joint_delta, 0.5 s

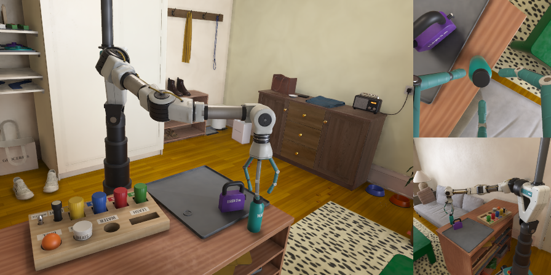R joints 64 53 -54 55 66 -87 50, 631 -636 168, 8 -6 -100, 59 -80 9, 66, tips 0 -39 199, 34 20 199, -35 20 199. Torso joints 442. Base. Camera 278 -1588 738, 13 93 -35, 99 -11 8

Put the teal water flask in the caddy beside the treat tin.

R491481494460501523482499t500500499i500500500m500500500 B500500500
